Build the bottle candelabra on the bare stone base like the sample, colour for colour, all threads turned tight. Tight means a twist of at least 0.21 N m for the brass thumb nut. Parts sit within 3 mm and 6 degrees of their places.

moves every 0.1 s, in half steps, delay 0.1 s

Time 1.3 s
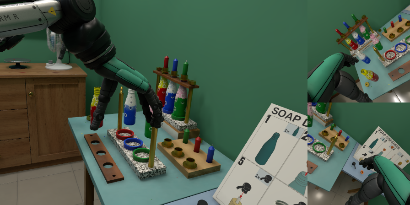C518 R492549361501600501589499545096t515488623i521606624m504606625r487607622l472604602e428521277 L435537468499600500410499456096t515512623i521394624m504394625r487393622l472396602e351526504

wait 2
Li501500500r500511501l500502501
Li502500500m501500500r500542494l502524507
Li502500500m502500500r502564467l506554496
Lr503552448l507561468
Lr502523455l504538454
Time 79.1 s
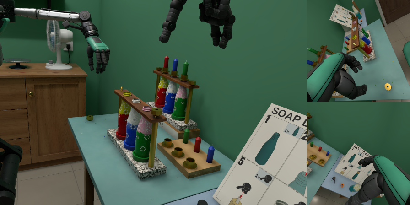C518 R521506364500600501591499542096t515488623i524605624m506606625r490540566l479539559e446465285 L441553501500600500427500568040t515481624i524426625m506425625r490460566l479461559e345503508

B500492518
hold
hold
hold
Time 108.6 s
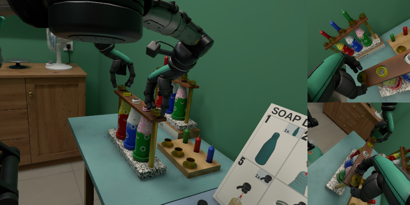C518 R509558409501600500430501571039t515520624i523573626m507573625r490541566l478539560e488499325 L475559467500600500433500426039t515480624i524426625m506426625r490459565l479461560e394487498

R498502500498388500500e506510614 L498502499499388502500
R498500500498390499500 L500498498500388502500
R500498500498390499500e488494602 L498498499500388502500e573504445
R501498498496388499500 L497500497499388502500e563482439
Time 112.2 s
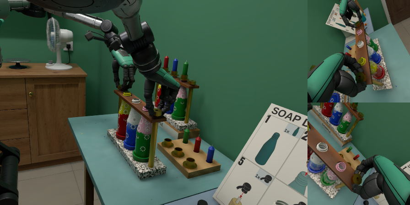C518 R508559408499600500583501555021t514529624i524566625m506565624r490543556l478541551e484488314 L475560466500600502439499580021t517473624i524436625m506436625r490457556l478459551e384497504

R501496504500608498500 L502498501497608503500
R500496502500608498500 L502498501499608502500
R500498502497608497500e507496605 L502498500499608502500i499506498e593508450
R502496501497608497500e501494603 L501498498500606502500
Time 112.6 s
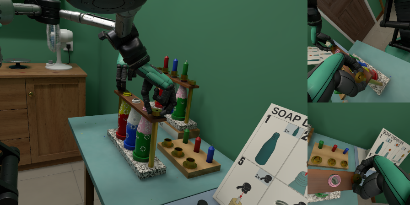C518 R508560409499600501600501491021t515529624i524566625m506565624r490543556l478541551e487488327 L475560467501600501502499600021t517472624i523436625m506436625r490457556l478458551e398500499

R502496501497608497500 L501496498501606504500t496488496
R502496500498608499500e492506582 L501498498501608504500
R502498500498606499500e485486580 L501498498501608504500i500504499m500508497
R504496499500580498500e480476563 L501496498502580501500
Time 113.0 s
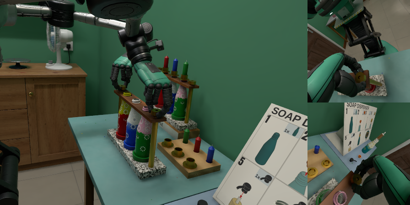C518 R508560409500600501558501418021t515529624i524566625m506564624r490543556l478541551e485487351 L475561467501600500577500563021t515472624i523437625m506436625r490457556l478458551e417500485

R504496499500540498500 L501496498502540501500t498486496i499505499m500509497
L501496496
R503496497
R500500500500500500500 Lt499487497m499509497
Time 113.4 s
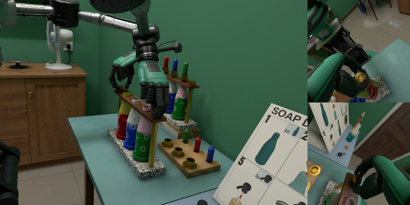C518 R508560409500600501534500406021t515529624i524566625m506564624r490543556l478541551e484486354 L475560467500600500592499540021t515472624i523437625m507435626r490457556l478458551e419499482

hold
hold
hold
hold
R503498497500496500500t502508498i499496499m500497499 L503496495500496500500t499493498i500503499m500505498
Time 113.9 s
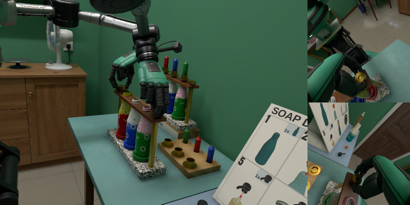C518 R508560409500600501534501406021t515529624i524566625m506565624r490543556l478541551e484486354 L475560467500600500592500540021t515472624i523437625m506435626r490457556l478458551e419499482

R505496497498492500500t500501500i500499500m500499500 L503496495500492500500t500499500i500501500m500501500
R503494497498484500500t500499500i500501500m500501500 L503494495498484500500t500501500i500499500m500499500
R503492497500472500500t500499500i500502500m500502500 L501494496498470500500t500502500i500498500m500499500
R503494497500440500500t500499500i500503500m500503500 L501494498500438500500t500502500i499498500m500498500
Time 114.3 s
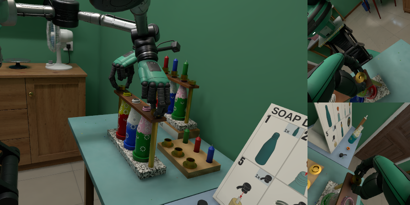C518 R508559409500600500542500409025t515527624i524567625m506566625r490543556l478541551e484485354 L475560466500600500588500547025t515474624i524435625m506434626r490457556l478458551e419500483

R501494498500410500500t500499500i500503500m500503500e501468446 L500494500500408498500t500503500i499498500m500498500e452500547
R498494499500394500500t500495499i500506500m500506500r500498502l500499502 L500494500500392498500t500506500i499493500m500492500r500501502l500501501
R496494499500390500500t499494499i500504500r500499504l501497503 L498494500500390498500i500492500m500493499r500502506l501502505e418496561
R498498499500388502500m500504500l501498505e498488408 L500498498498388499500i501494500m500495499r500501505l500501503
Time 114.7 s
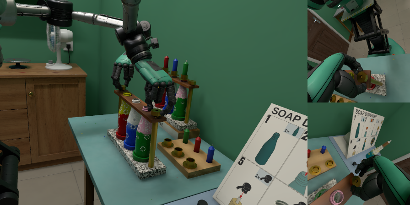C518 R509558409500600500588500452034t515522624i524572625m506571625r490541557l478541552e485480343 L476559466500600501542499591034t515478624i523429625m506429626r490458557l478459552e410500491

R500500500500388502500t500498500r500499506 L500498500498388499500i501499500r500501503l501501505
R500498502500390502500m500501501l500500502e490504400 L500498500498388499500r500500502l501501504e401484541
R498500500500392500500t500501501r500499505l500500502 L498500500500390498500r500500502
R498498500502396500500i500501500r500500502e488534410 L498498500499396496500r500500502l501501502
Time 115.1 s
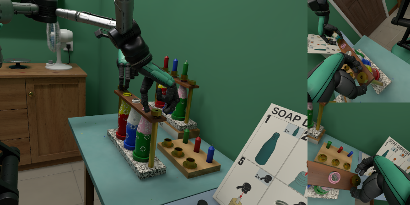C518 R509558409500600499592500538039t515519624i524573625m506574625r490540564l479539556e483480319 L476559467499600501455499589040t515481624i524426625m506426625r490459562l479461558e387497503

R498500499500402502500r500500502l500500502 L498500500499404496500r500500502l500500502e437464513
R500500498500412502500 L500500500498412499500r500500502l500500501
R502500500502420501500l500500502 L500498500498420499500r500500502e474452496
R502502500502424501500 L498502499500424498500e486466495
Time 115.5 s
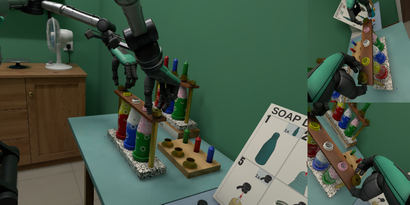C518 R508558409501600499556500583039t515520625i524574625m506574626r490540566l478539558e481483309 L476559467500600500414499550040t515481624i524426625m506426625r490459565l478461559e378491505

R502500501502426501500 L500500498500426500500e494494499
R500498502500426502500 L500498498500426500500e499524506
R500498500500426502500 L500498502500424498500e512534505
R500496500500418500500 L501498504500416498500
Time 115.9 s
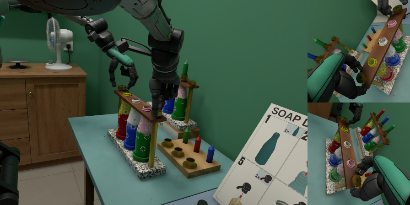C518 R509557409500600500501500600039t515520625i524574625m506574626r490540566l478539560e482490308 L475558467500600500400500493040t515481624i524426625m506426625r490459565l478461559e377491505

R500504498500404500500 L500504502500404500500
R502500500500394502500e526534572 L502498500500396500500
R502500500500390502500 L502500500500392500500
R500498502500390500500e519514602 L500500500502390500500e597486458
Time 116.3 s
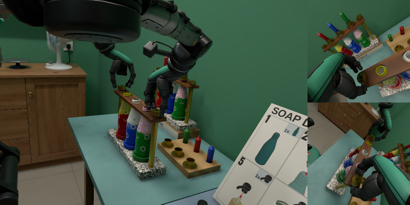C518 R509558409500600500435500576039t515520625i524574625m506574626r490540566l478539560e487498321 L475559467500600499429499429040t515481624i524426625m506426625r490459565l478461559e391491501

R498498500500390500500 L498498500502388500500e599482449
R498500500500388500500e504504614 L498496499500388500500
R500502498498388499500 L498500499500388502500e581502445
R502498500498388499500 L500500498500388502500e573480439
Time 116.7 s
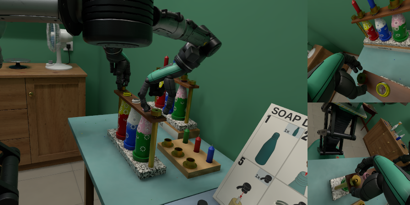C518 R508558409500600501400500506039t515520625i524574625m506574626r490540566l478539560e488499343 L475559467501600500501500400040t515481624i524426625m506426625r490459565l478461559e408489491

R501500498498390499500 L498502499499388502500e565464430
R502498500498414499500 L501494498500412500500e542466446
R501498498497454497500 L499496496500456500500
R501498498497486497500 L500498498500488500500
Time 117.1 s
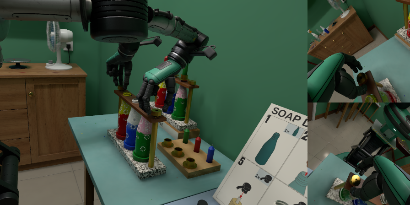C518 R508558409499600501414500450039t515520625i524574625m506574626r490540566l478539560e486498355 L475559466500600500557500418040t515481624i524426625m506426625r490459565l478461559e418484480

hold
R500500500
R500502502498502499500t500506500i500495501m500494500 L500502500500502500500t500494500i500505500m500505500
R500508502498506499500i500490501 L498508500500506500500t500489500m500511500
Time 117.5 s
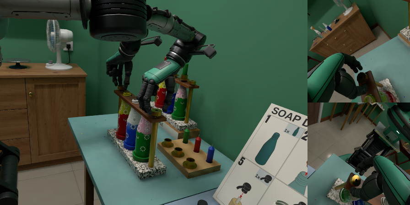C518 R508559409500600500414500449037t515521625i524573625m506572626r490540566l478539560e486499356 L475559466500600500557500418038t515480624i524427626m506427625r490459565l478461559e418484480

R500510500498512499500t500506500i500490500m500494500 L498510500498512500500t500495500i500506500
R498504500500520498500t500505500m500494500 L500504500498520500500t500496500i500506500m500505500
R500500500502528500500t500501499m500499499 L500500500500528500500i500501499
R500500500502536500500t500506499i499496499m500498499r500500499l501500499 L500500500502536500500t501490498i499503499m500503499r500500499l501500499
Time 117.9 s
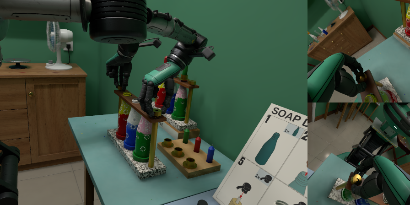C518 R508560409501600499408500461025t515526625i524565626m506566626r490540566l478539560e486500354 L475560466500600500546500411025t515474625i524434625m506435626r490459565l478461559e416484482

R500500500500554500500t501510497i499493498m500497498r500500497l501500497 L500500500500554500500t501485495i499505498m500506497r500500497l501500497
R500500500500580498500t501509498i499494499e513500435 L499498502500580500500t500491497i499503499m500504498e460474530
R498500500501598498500t503507498r500500497l501500497 L499498502500600500500t499490497m500504498r500500497
R498498499501606498500t503508498i499494498m500497499r500500497l501500497e509492395 L499498502500606500500t500488497i500503499m500505498r500500497l501500497e431478546
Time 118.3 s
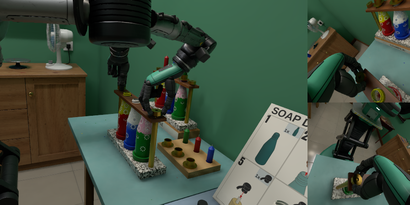C518 R508560409501600498401501513023t514527624i524564626m506565625r491540563l479539557e488500342 L475561466500600500494500400023t516473624i523435624m506435625r490459562l479461557e409480487

R500498500502608500500t503511498i499493498m500496499 L500498502500606500500t500486496
R500498500502608500500t503513497r500500497l500500498e492486391 L500498502500608500500t500485496i499505499m500506498r500500497e415494548
R498498500503608497500t504515496i498492497m499495498r500500497l500500498 L500498502500608498500t499484496r500499497l500500498
R498500500501608498500t504516496i498491498m499494498 L500498502500608498500l500500498e405534550
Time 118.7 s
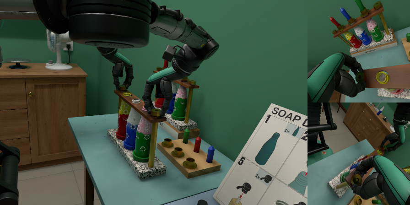C518 R509560409501600498438502578022t514527624i524564625m506565625r491540560l479539554e487498321 L475561466499600499426499432022t516472624i523435624m506435625r490459559l479461554e392479497

R498500500501602498500t504515496i498491497r499501498l500501498 L500498502500602498500r500499498l500499498
R499498502501594498500m500495498 L501498504500594500500i500505499m500507497r500499498
R498500500501588498500r499501498e479444466 L500498502500588500500e467510508
R498498500501580498500 L502498501500580498500
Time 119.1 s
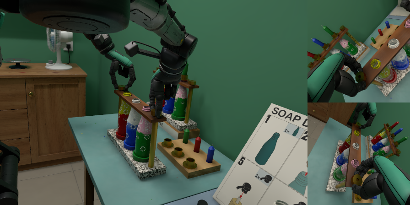C518 R509560409500600498502502600021t514527624i524564625m506564624r490541557l479540552e483491309 L475560466499600500400499495022t515471624i524435625m506435625r490458557l479460552e379485503

R498498500501574498500i499492498m500496499r500501499l500501499 L502498501498572499500r499499499l500499499e482522509
R498500500501570498500e494480499 L502498501500570498500
R498500500500572498500e502510501 L502498501500572498500
R499498502499574496500r500502499l500501500e510526508 L502496501500576500500
